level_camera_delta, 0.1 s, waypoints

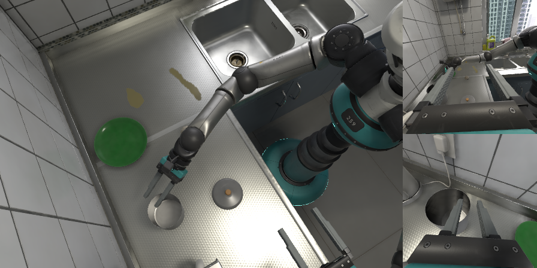R -147 889 127, -53 54 -65, -77 0 63, 34. L 221 662 40, -49 7 87, 87 1 49, 80. Camera 1831, 0 93 36, 100 0 0

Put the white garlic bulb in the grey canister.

R493513492500500500501 L500500500
